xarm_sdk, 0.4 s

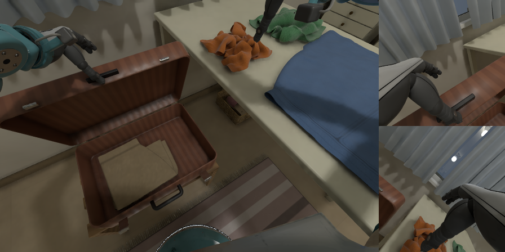R 608 -244 954, 47 14 -87, 83 26 49, 96, tips 15 -12 123, 22 106 124, 4 106 125. L 651 136 858, 25 -34 -91, -97 -17 -20, 96, tips 16 8 123, 21 -106 124, 4 -107 125. Base. Head -14 58. Camera 242 -17 1125, 51 -13 -85, -24 -97 0
right.set_servo_cartesian([608.3, -244.2, 954.3, 150.4, 0.4, 106.9])
right.set_gripper_position(850)
right.move_thumb(15.3, -12.1, 123.0)
right.move_index(21.7, 105.8, 123.8)
right.move_middle(4.1, 106.1, 125.1)
left.set_servo_cartesian([651.3, 135.9, 858.4, -167.6, -21.9, -84.7])
left.set_gripper_position(850)
left.move_thumb(15.7, 8.5, 122.8)
left.move_index(20.6, -105.8, 124.0)
left.move_middle(4.2, -106.5, 125.3)
base.move(0.0, 0.0, 0.0)
head.move(-14.1, 58.1)

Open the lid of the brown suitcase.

right.set_servo_cartesian([608.4, -244.0, 954.2, 150.4, 0.4, 106.9])
right.move_thumb(15.6, -12.1, 123.0)
right.move_index(21.2, 105.6, 124.3)
right.move_middle(4.1, 105.6, 125.9)
left.set_servo_cartesian([680.4, 144.9, 857.8, -178.0, -23.5, -80.7])
left.move_thumb(15.5, 7.7, 123.0)
left.move_index(19.9, -106.0, 124.3)
left.move_middle(4.1, -106.8, 124.9)
base.move(0.1, 0.1, 0.0)
